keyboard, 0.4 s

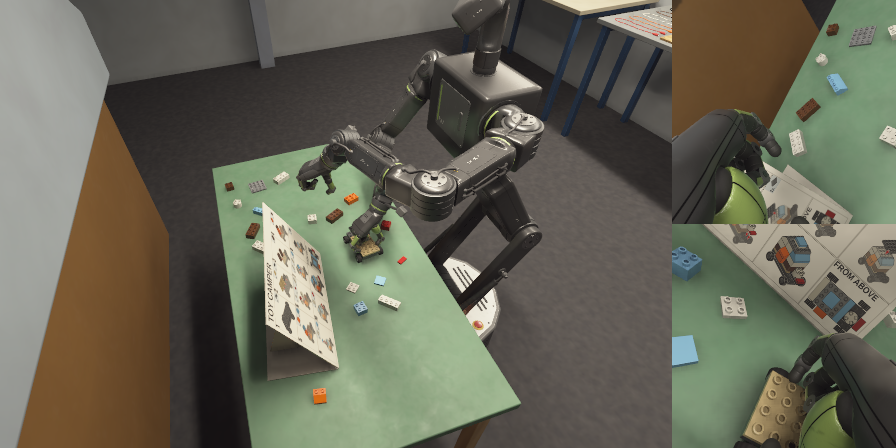R 57 996 906, 9 99 -12, -91 3 -42, 36, tips 15 11 112, 15 80 111, 6 45 63, -10 43 56, -22 41 51. L -97 765 939, 1 100 1, 94 0 -34, 40, tips 15 -9 115, 15 -85 117, 7 -44 74, -10 -40 66, -21 -39 60. Base. Camera 1773, -3 69 72, 100 5 0

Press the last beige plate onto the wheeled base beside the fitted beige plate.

R> d1 x15 thumb 0 0 -1 index 0 1 -1 ring -1 0 0
